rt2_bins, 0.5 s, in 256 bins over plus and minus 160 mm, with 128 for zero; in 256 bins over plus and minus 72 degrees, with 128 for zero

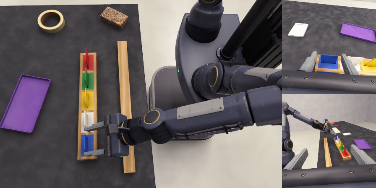R 441 -151 226, 4 100 -7, 100 -4 -3, 110. L 514 404 99, 83 5 -55, 6 -100 0, 61. Camera 410 533 764, -7 -38 -92, -100 2 6

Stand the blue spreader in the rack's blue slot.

0 128 127 128 128 128 128 0 93 125 163 127 150 127 88
